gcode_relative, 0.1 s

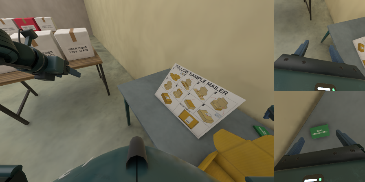R 344 -753 95, -8 -36 -93, -98 21 1, 108. L 443 291 362, 66 1 -75, 1 -100 0, 70. Base. Head 0 43. Camera 112 0 574, 73 0 -68, 0 -100 0

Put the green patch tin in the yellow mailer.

T1 G91 G1 X1.0 Y-4.2 Z-18.2
